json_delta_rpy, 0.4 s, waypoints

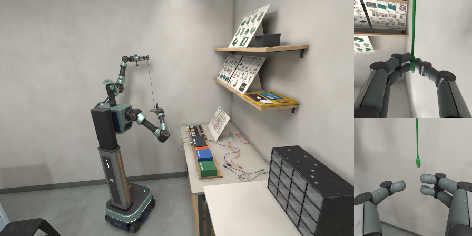R 517 -168 1152, 71 69 -14, 70 -72 1, 24, tips 0 -21 130, 12 20 131, -12 20 130. L 574 -110 1724, 65 -76 -3, 76 65 0, 3, tips 0 10 145, 12 -10 146, -12 -10 147. Base. Camera -1220 -1296 1800, 84 41 -35, 41 -91 -8

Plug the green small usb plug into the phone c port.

{"right": {"thumb": {"thumb_x": 0.0, "thumb_y": 0.2, "thumb_z": -0.7}, "index": {"index_x": 0.0, "index_y": -0.1, "index_z": -0.7}, "middle": {"middle_x": 0.0, "middle_y": 0.1, "middle_z": -0.1}}, "left": {"position": {"x": -0.1, "y": 0.0, "z": 0.1}, "grip": 0.00, "thumb": {"thumb_x": 0.0, "thumb_y": -13.3, "thumb_z": -6.2}, "index": {"index_x": 0.0, "index_y": 10.2, "index_z": -4.1}, "middle": {"middle_x": 0.0, "middle_y": 12.1, "middle_z": -5.1}}, "base": {"forward": 0.0, "left": 0.1, "turn_left": 0.0}}
